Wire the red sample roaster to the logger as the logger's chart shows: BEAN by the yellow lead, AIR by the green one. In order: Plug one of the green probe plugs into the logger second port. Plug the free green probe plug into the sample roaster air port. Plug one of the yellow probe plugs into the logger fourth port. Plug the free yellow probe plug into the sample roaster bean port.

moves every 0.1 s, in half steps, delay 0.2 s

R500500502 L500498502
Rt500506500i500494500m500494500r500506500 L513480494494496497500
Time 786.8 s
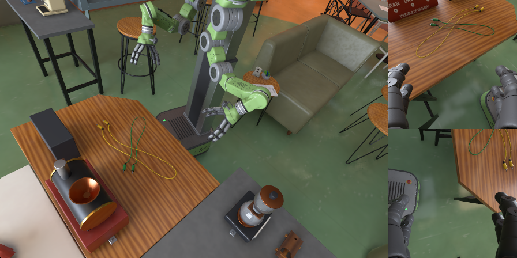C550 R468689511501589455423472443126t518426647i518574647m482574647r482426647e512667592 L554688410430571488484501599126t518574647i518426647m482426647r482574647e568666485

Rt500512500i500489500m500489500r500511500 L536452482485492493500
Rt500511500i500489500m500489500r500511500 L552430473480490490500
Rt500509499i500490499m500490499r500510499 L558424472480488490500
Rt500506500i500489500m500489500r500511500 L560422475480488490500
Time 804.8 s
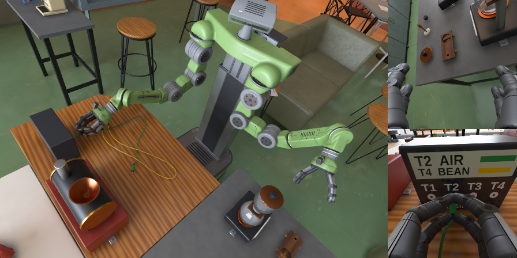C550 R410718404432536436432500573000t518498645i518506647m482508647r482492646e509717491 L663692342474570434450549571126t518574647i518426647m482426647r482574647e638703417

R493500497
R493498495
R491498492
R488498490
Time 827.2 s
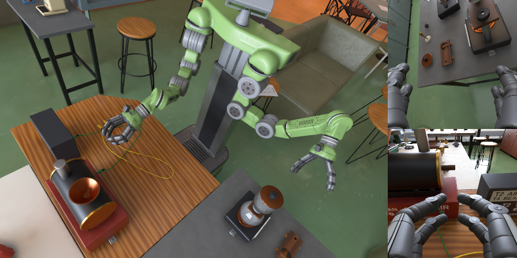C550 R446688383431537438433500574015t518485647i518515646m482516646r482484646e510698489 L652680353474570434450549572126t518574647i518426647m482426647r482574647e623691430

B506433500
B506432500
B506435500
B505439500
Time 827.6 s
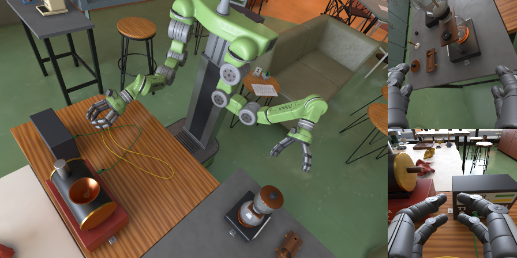C550 R426688401431537438433500574015t518485647i518515646m482516646r482484646e489698508 L631680371474570434450549572126t518574647i518426647m482426647r482574647e603691448

B504446500
B503453500
L504502501 B503464500
B502474500
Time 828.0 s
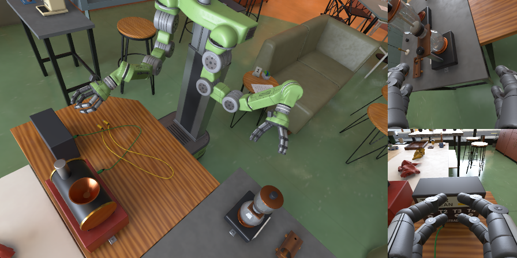C550 R406688418431537438433500574015t518485647i518515646m482516646r482484646e472698524 L612680388474570434450549571126t518574647i518426647m482426647r482574647e586691464

B501486500
hold
hold
hold
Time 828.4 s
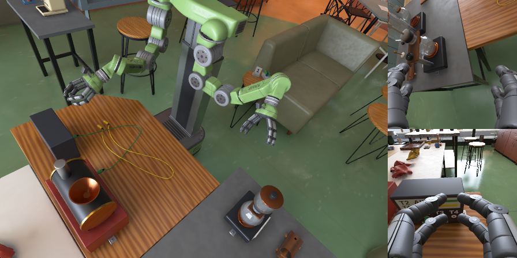C550 R399688425431537438433500574015t518485647i518515646m482516646r482484646e467698529 L605680395474570433450549571126t518574647i518426647m482426647r482574647e580691469

hold
hold
hold
hold
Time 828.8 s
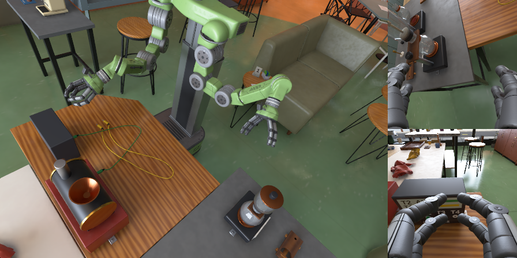C550 R401688424431537438433499574015t518485647i518515646m482516646r482484646e467698529 L606680394474570434450549572126t518574647i518426647m482426647r482574647e580691469

hold
hold
R463498525500508500500 L469504490t500494500i500506500m500506500r500494500
R423498550500516500500 L437508480t500489500i500511500m500511500r500489500
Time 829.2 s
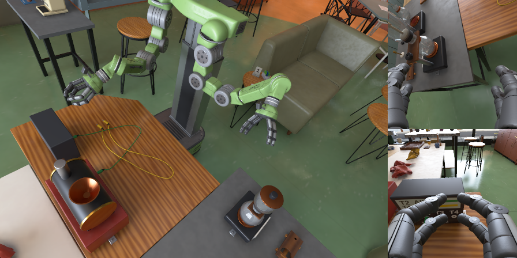C550 R400688424431537438433500574015t518485647i518515646m482516646r482484646e467698529 L606680394474570434450549571126t518574647i518426647m482426647r482574647e580691469

R404500563500520500500 L421510475t500489500i500512500m500512500r500488500
R406500565500520500500 L422510473t500491500i500511500m500511500r500489500
R412498567500520500500 L426512474t500494500i500511500m500511500r500489500
R417496570500520500500 L428514474t500495500i500511500m500511500r500489500
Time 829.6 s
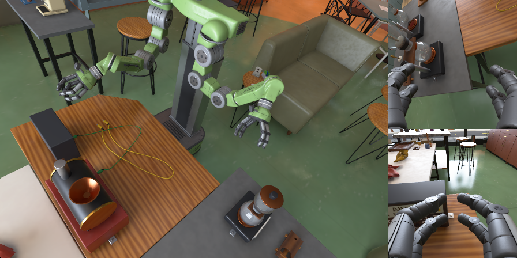C550 R385688434425538446442500581015t518485647i518515646m482516646r482484646e462698531 L593682390474570434450549571108t518562647i518438647m482438647r482562647e573696468

R421498574500520500500 L428512474t500495500i500511500m500511500r500489500
R422498577500520500500 L426512474t500493500i500511500m500511500r500489500
R424500579500520500500 L426512474t500492500i500511500m500511500r500489500
R425498581500520502500 L424512473t500491500i500512500m500512500r500488500
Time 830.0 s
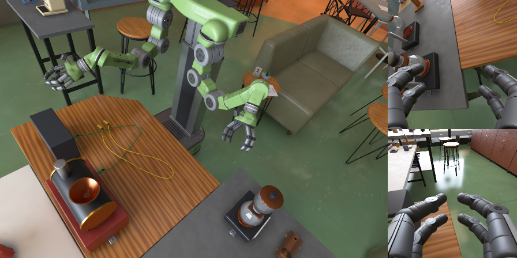C550 R367688449418538457453500588015t518485647i518515646m482516646r482484646e457698534 L578685383474570434450549571088t518555647i518451647m482451647r482549647e566701466

R429498584500520502500 L426512474t500491500i500512500m500512500r500488500
R432498587500520500500 L426510474t500491500i500512500m500512500r500488500e467510494
R436500590500520500500 L426512474t500492500i500512500m500512500r500488500e468506496
R438500590500520500500 L431510477t500490500i500513500m500513500r500487500
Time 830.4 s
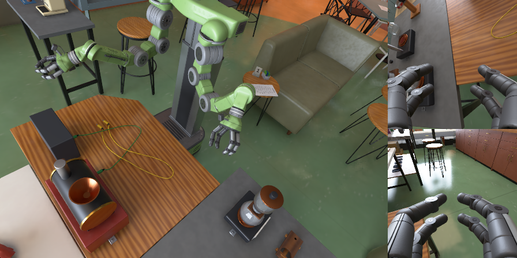C550 R351688466413537469466500594015t518485647i518515646m482516646r482484646e452698538 L562688377474570434450549572063t518544647i518465647m482465647r482535647e559704464

R442500593500522500500 L456506485t500488500i500513500m500513500r500487500
R445496595500522500500 Lt500488500i500506500m500506500r500494500
R451498598500520500500 Lt500487500i500506500m500506500r500494500
R453498599500520502500 Lt500487500
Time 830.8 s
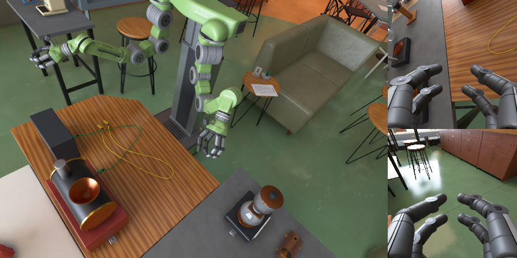C550 R338688486409538482481500598015t518485647i518515646m482516646r482484646e448698542 L550690373474570434450549571035t518531647i518480647m482480647r482520647e555705463

R456500602500520502500 Lt500490497i500517494m500517494r500483494
R458500602500520500500 Lt500498499i500501499m500501499r500499499
R462498603500520500500 Lt500499500
R467498598500520500500
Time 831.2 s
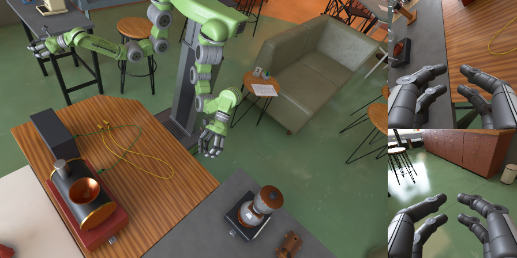C550 R328688507407537495494500600015t518485647i518515646m482516646r482484646e445698547 L550690373474570434450549571010t518516646i518490645m482490645r482510645e555705463

R482498564 Li500497501m500497501r500503501
Li500499501m500499501r500501501
hold
hold
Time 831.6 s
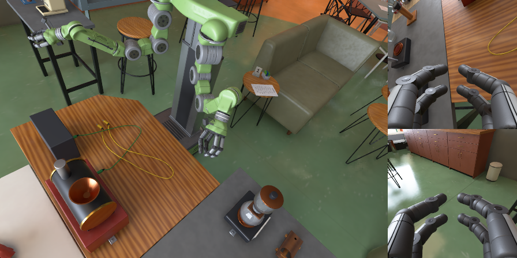C550 R323688523407538504505500600015t518485647i518515646m482516646r482484646e444698550 L550690373474570434450549571016t518516646i518485646m482485646r482515646e555705463

hold
hold
L502498502
hold
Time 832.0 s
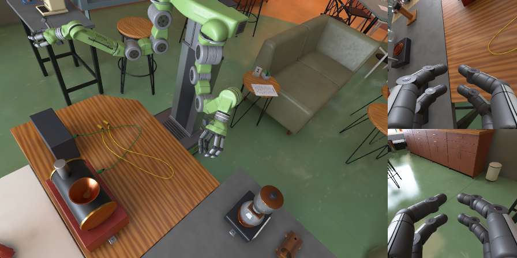C550 R323688523407538505505500600015t518485647i518515646m482516646r482484646e444698550 L550690373474570434450549571016t518516646i518484647m482484647r482516647e555705463

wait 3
L500500500499502496500
L498500500496506489500
L496502499493508484500
Re500502500 L494502499492512478500e490498512
L493504497493514474500
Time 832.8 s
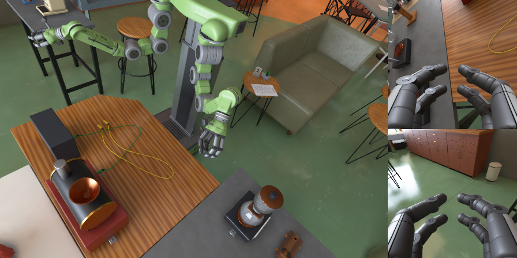C550 R323688523407537505505500600015t518485647i518515646m482516646r482484646e444698550 L550691372476570433455553572016t518516646i518484647m482484647r482516647e554705464

R502498502 L491506496492516468500
L489510494491520464500
L485512493494524458500
L483516491497524453500
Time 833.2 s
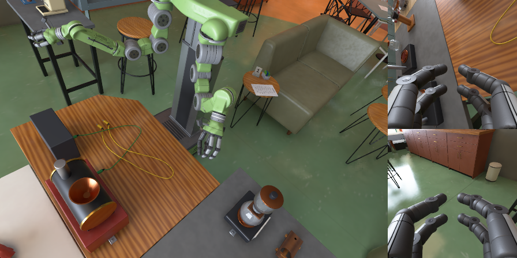C550 R323688523407537505505500600015t518485647i518515646m482516646r482484646e444698550 L548692371483571431475564572016t518516646i518484647m482484647r482516647e552705466

L481520490498526449500
L477522492498530445500
L473524493501534439500
L469522492505538434500
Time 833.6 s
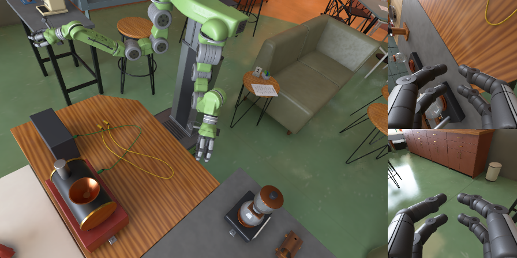C550 R323688523407538505505500600015t518485647i518515646m482516646r482484646e444698550 L545696369495573431513569572016t518516646i518484647m482484647r482516647e547705467

L467520494508540428500
L462518497511542423500
L457512500511546419500
L453504503513550413500
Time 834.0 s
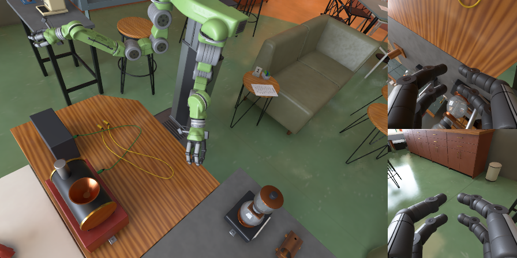C550 R323688523407538505505500600015t518485647i518515646m482516646r482484646e444698550 L538701367513573433562547563016t518516646i518484647m482484647r482516647e541703468

L448496508514552407500
L439488513515554401500
L430476517516554395500
L421464521515552389500
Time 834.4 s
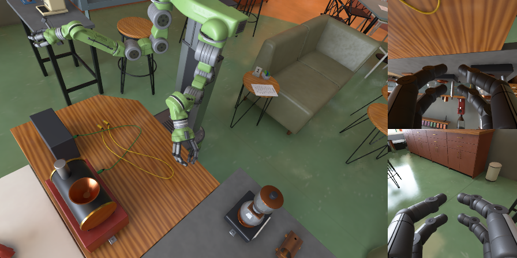C550 R323688523407538505505500600015t518485647i518515646m482516646r482484646e444698550 L528701368534564431593488535016t518516646i518484647m482484647r482516647e535702471

L411452530514552385500
L397442539513550378500
L380430550508548371500
L355420564502546364500
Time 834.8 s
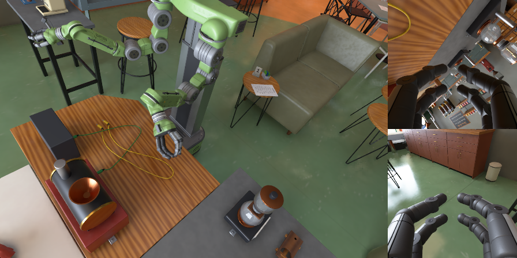C550 R323688523407538505505500600015t518485647i518515646m482516646r482484646e444698550 L511692373548537420559419498016t518516646i518484647m482484647r482516647e528699476

L315418574494550352500
L287436571486558359500
L289474551487564388500
L311512531492566423500
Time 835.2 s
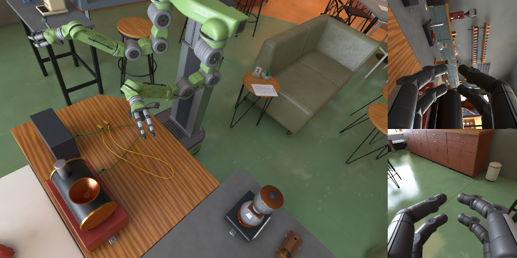C550 R323688523407538505505500600015t518485647i518515646m482516646r482484646e444698550 L476675386531492405460409494016t518516646i518484647m482484647r482516647e522698482

L333538521500566449500
L349552524506568467500
L359558534510570478500
L369558546514572489500
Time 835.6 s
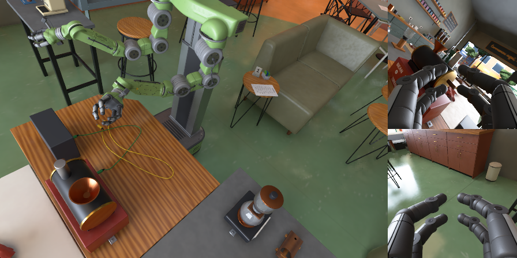C550 R323688523407538505505500600015t518485647i518515646m482516646r482484646e444698550 L435678394479484404423442527016t518516646i518484647m482484647r482516647e519698483

L384554555517572497500
L400544562521568506500
L416532565526566513500
L435514565528564522500
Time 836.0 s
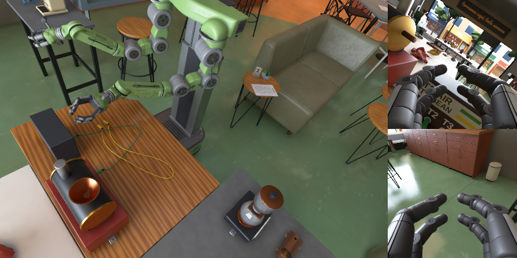C550 R323688523407538505505500600015t518485647i518515646m482516646r482484646e444698550 L406690405435495424439444556016t518516646i518484647m482484647r482516647e518697482

L454492560529560530500
L472468552526556534500e497474481
L488446540520550536500e496484479
L503434529512548535500e494490477
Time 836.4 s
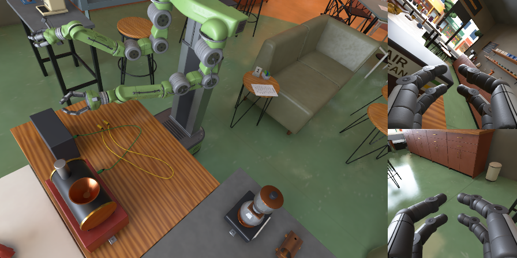C550 R323688523407538505505500600015t518485647i518515646m482516646r482484646e444698550 L392692420410493458476427564016t518516646i518484647m482484647r482516647e518691480

L517416518501544537500e493492472
L528414512492540533500e492494468
L537414509480536529500e492492466
L543424508469532523500
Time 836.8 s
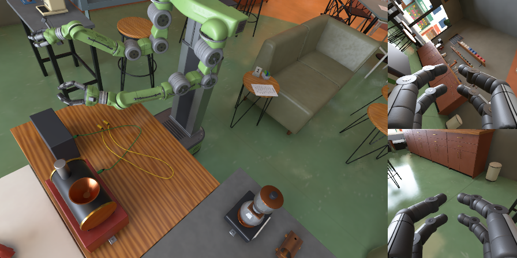C550 R323688523407538504505500600015t518485647i518515646m482516646r482484646e444699550 L392677428405472489515423562016t518516646i518484647m482484647r482516647e517690475

L548438507462530517500
L550452505457528510500
L551468502456524504500
Re498498500 L549484497455522500500e496494458
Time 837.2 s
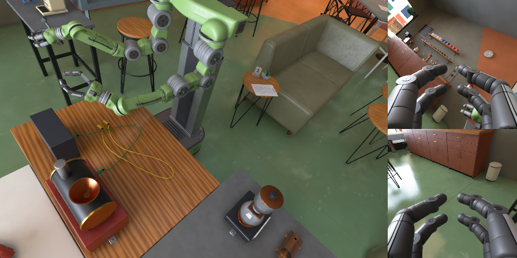C550 R323688523407538504505500600015t518485647i518515646m482516646r482484646e444699550 L400663432410460518540443572016t518516646i518484647m482484647r482516647e516688468

L550496495456520496500e498496457
Re502492498 L551508491457518492500e500492459
L550516485459516490500e501488462
Re500494500 L548522481460514486500e503490464
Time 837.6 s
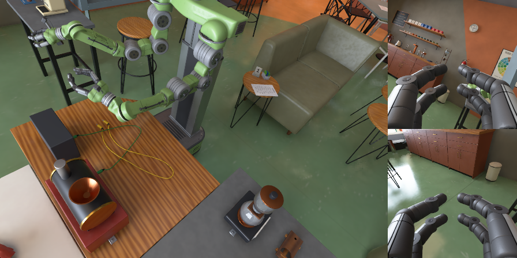C550 R323688523407538504505500600015t518485647i518515646m482516646r482484646e444698550 L409662433414472543551467580016t518516646i518484647m482484647r482516647e516686461

Re498498500 L547528478462512485500e502492466
L545528476467510483500
L543530476468508484500
L541530475472506485500
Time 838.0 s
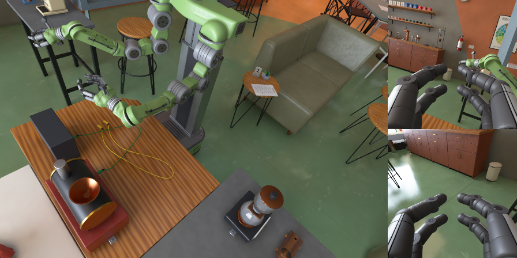C550 R323688523407538504505500600015t518485647i518515646m482516646r482484646e444698550 L417667430417491555555483582016t518516646i518484647m482484647r482516647e517685456

L540528473474504485500
L538526473476504485500
L533520476480502486500
L528518479484502489500
